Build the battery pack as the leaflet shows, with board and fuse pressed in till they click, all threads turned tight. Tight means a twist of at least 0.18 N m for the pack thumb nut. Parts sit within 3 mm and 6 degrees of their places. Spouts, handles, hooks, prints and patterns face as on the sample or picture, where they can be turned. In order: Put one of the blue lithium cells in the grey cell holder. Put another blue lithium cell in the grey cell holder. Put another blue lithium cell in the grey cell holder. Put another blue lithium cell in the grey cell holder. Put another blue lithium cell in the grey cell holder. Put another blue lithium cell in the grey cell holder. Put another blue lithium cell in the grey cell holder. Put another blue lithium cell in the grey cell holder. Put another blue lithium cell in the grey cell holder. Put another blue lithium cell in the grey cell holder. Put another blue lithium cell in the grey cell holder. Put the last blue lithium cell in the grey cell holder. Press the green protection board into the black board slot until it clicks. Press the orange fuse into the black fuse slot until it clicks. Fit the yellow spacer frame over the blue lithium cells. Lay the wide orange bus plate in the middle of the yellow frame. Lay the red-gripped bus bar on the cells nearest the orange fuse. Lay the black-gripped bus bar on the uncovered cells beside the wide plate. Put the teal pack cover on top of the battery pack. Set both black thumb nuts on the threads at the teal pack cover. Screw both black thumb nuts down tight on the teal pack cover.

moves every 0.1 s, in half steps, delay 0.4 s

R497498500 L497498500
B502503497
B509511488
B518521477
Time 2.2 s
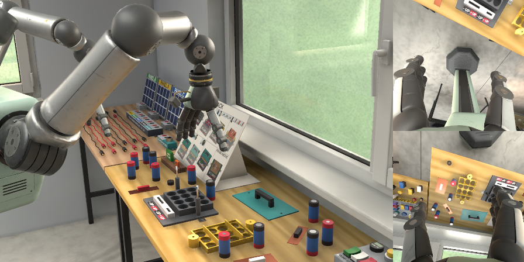C517 R500600561500600500434500575126t500425645i523574647m500574647r477574647e468520493 L415606622500600500566500425126t500576645i523426647m500426647r477426647e347520654

B527531467
B533539459
B538544453
B540546450
B540545451
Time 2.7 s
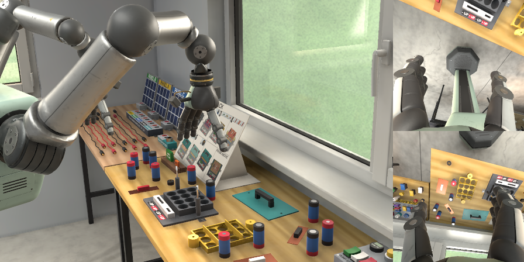C517 R501600562500600501439499579126t500425645i523574647m500574647r477574647e465520497 L420605628500600500561500421126t500576645i523426647m500426647r477426647e355520665

L498498494 B537542453
B533537458
B527531466
B519522476
B510512486
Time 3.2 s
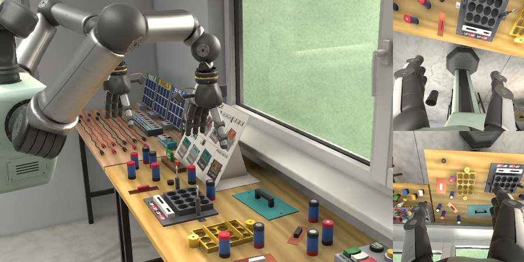C517 R504600568500600500455500589126t500425645i523574647m500574647r477574647e457520509 L437606649500600500545500411126t500576645i523426647m500426647r477426647e379520695

hold
hold
hold
hold
hold
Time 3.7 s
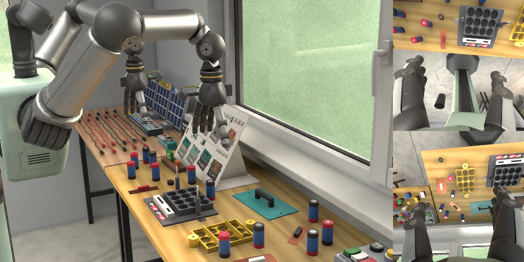C517 R506600570500600500462500592126t500425645i523574647m500574647r477574647e454520515 L446606656500600500538500408126t500576645i523426647m500426647r477426647e392520707

hold
hold
hold
hold
hold
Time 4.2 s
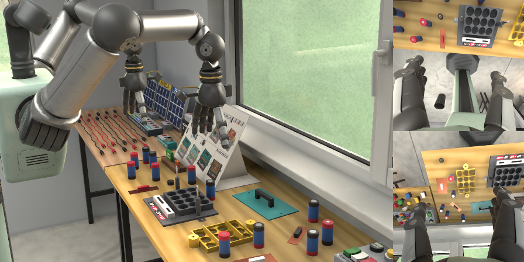C517 R506600570500600500462500592126t500425645i523574647m500574647r477574647e455520515 L446606655500600500538500408126t500576645i523426647m500426647r477426647e392520706

hold
R499498498
R498496491500502500500
R499492486502504499500
R500490480500506497500
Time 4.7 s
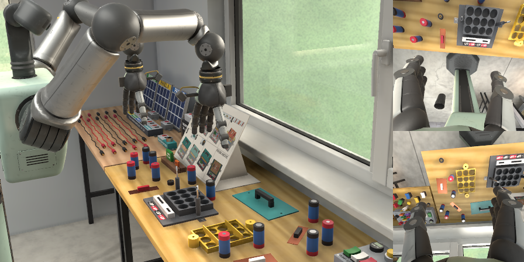C517 R506600569500600500462500592126t500425645i523574647m500574647r477574647e455520515 L446605655500600500538500408126t500576645i523426647m500426647r477426647e392520706

R500490474500508497500e487496487
R499488470502510496500e484496482
R500488464503512498500e482498476
R499488460503512498500e480500475
R498486456505512496500e477502470
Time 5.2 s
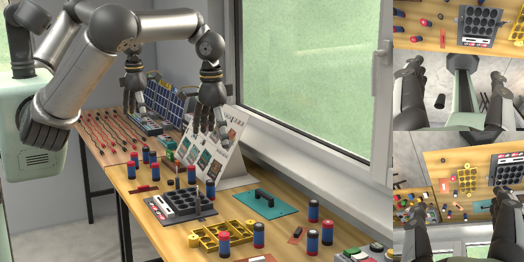C517 R507598565501600501466499594126t500425645i523574647m500574647r477574647e452520512 L446605655500600500538500408126t500576645i523426647m500426647r477426647e392520706

R496486452505514496500e474504467
R495488451505516496500e473506465
R493492449506518498500e472508464
R491494446508518497500e469512461
R488496446509518498500e468516456
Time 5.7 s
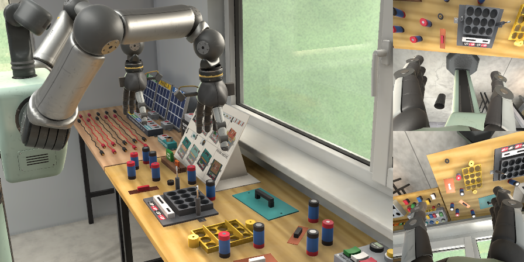C517 R507595554504600505477496597126t500425645i523574647m500574647r477574647e446520503 L446605655500600500538500408126t500576645i523426647m500426647r477426647e392520706

R487500447510516500500e468520456
R485504448510516500500e468524456
R483508452513518500500e467530455
R480512458514516502500e470536455
R477518464514516502500e471540457
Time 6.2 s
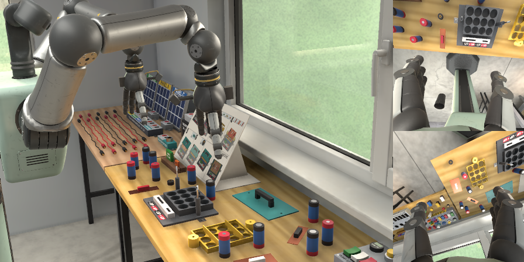C517 R505595539507599512493488599126t500425645i523574647m500574647r477574647e437525490 L446605655500600500538500408126t500576645i523426647m500426647r477426647e392520706

R478524472515514503500e475544458
R478528479517512505500e479548460
R477530487517510505500e483552462
R478532497517508505500e489558466
R479534509518506506500e494562469
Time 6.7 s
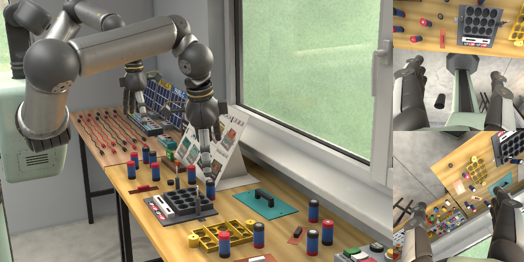C517 R501599529508596525508474596126t500425645i523574647m500574647r477574647e428536477 L446605654500600500538500408126t500576645i523426647m500426647r477426647e392520706

R481536518519504508500
R481536528519500508500e506564478
R481534538518498506500e512564483
R480532546518496506500e520564490
R480528556516492508500e528562493
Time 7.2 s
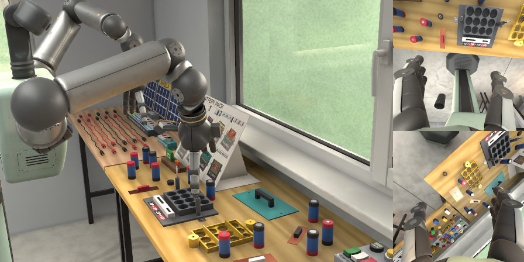C517 R495609530505591541517459589126t500425645i523574647m500574647r477574647e425552468 L446605655500600500538500408126t500576645i523426647m500426647r477426647e392520706

R481524563515490506500e535558503
R479520567512488506500e541558506
R479514570511486504500e545550513
R478512573508482504500e549540517
R477506571507482502500
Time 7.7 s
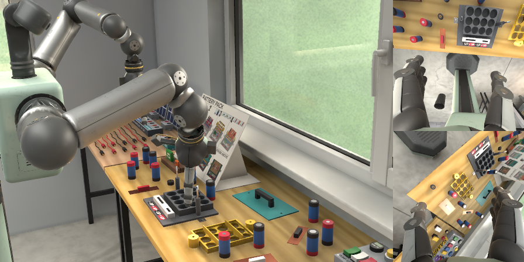C517 R491617543496583555515446583126t500425645i523574647m500574647r477574647e430569465 L446606655500600500538500408126t500576645i523426647m500426647r477426647e392520706

R473504572504482502500e553530525
R471500571501480502500e556524530
R471498566499480498500e553506532 Le502502499
R471496563498480497500e551496533
R469494557495480497500e551490536
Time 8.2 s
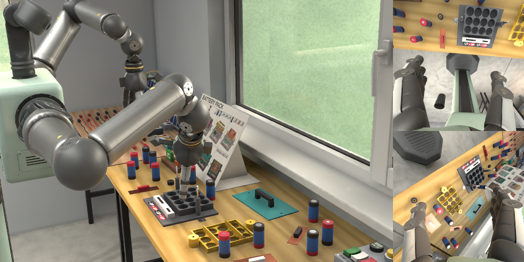C517 R484620563484579559504441580126t500425645i523574647m500574647r477574647e443579470 L446605655500600500538500408126t500576645i523426647m500426647r477426647e392520706

R468496550492480496500e548482539
R472494542489482493500e544474537
R473494537488482491500e541468539
R473496531488484491500e535466539
R476496524485486491500e533464535
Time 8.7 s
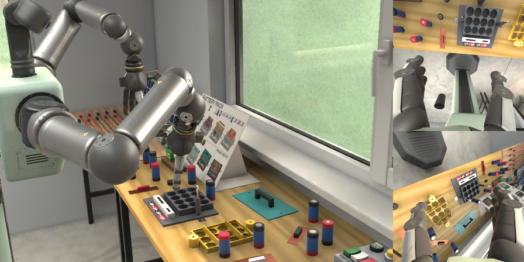C517 R476620579475582552488444582126t500425645i523574647m500574647r477574647e457578479 L446606655500600500538500408126t500576645i523426647m500426647r477426647e392520706

R480496516485486491500e526456536
R483498511484488490500e520450535
R485498507484490490500e516452533
R487498503483492488500e513454530
R490498497483494488500e508452529
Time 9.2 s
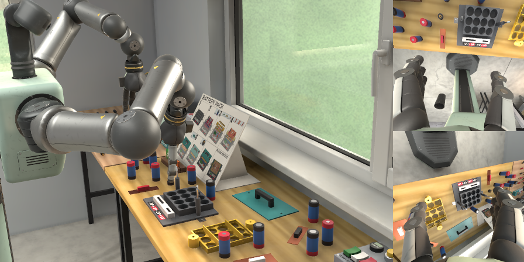C517 R470620586476590537471457585126t500425645i523574647m500574647r477574647e465568489 L446605655500600500538500408126t500576645i523426647m500426647r477426647e392520706

R493496495484494490500e504454525
R497496492486496488500e500456526
R498496491486496488500e497456522
R499496488487498490500e495460519
R499496488487500490500e495462519
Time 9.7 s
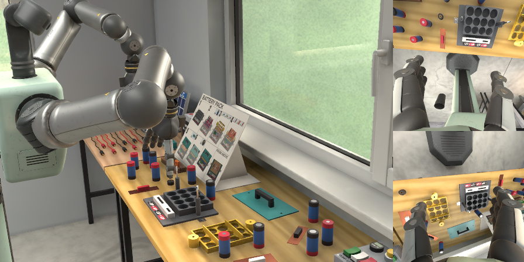C517 R468620585483596521461474588126t500425645i523574647m500574647r477574647e468555497 L446606655500600500538500408126t500576645i523426647m500426647r477426647e392520706

R500496487487500490500e495464519
R503494488488500491500e494468518
R501494489491500492500e493472513
R501494489492500493500e493476511
R500496490493500495500e493480511
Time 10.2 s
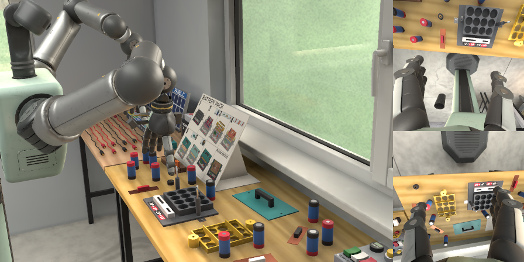C517 R469619581493599508457489590126t500425645i523574647m500574647r477574647e466544502 L446605655500600500538500408126t500576645i523426647m500426647r477426647e392520706

R501496492495500497500e495484509
R501496494495500497500e496486508
hold
R497498500499500498500
hold
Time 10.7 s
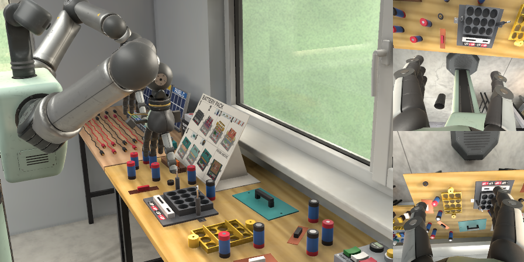C517 R470618578499600501457498590126t500425645i523574647m500574647r477574647e464538504 L446605655500600500538500408126t500576645i523426647m500426647r477426647e392520706

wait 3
R497498500
R496498501
hold
hold
R497498500 L495500504500486500500e493494498
L492504509500470500500e485490497
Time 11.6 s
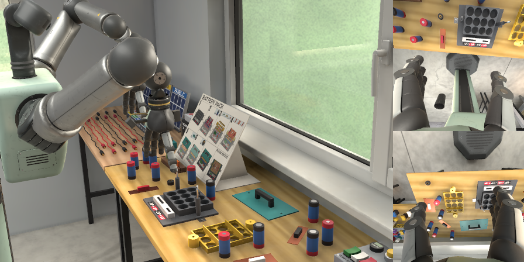C517 R470618578500600500457500590126t500425645i523574647m500574647r477574647e463537505 L446605655500600500538500408126t500576645i523426647m500426647r477426647e392520706

L488506514500452500500e487498505
L485508520500436500500e491510517
L484508522500426500500e493514523
L482510522500424500500
L483510521502426499500e483502514
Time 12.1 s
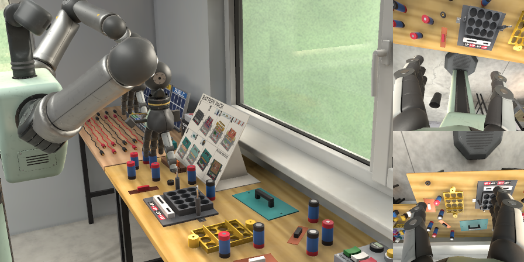C517 R470618578500600500457500590126t500425645i523574647m500574647r477574647e463537504 L445606656499600500552500415126t500576645i523426647m500426647r477426647e389519707

L483508521502426499500e479496506
L483508521500424500500e484504512
L483510521500426500500e489512519
L484510522500426500500e492516519
L484510522500424500500e490516520
